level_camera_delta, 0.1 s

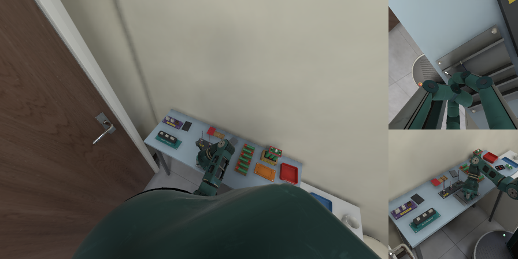R 50 800 302, -10 99 0, 99 10 -1, 5, tips 0 22 117, 6 4 151, -3 2 149. Base. Head -35 55. Camera 824, 0 82 57, 100 0 0

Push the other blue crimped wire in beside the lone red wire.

R500498500500500500495t500500502i495497497m504498497 B500500500
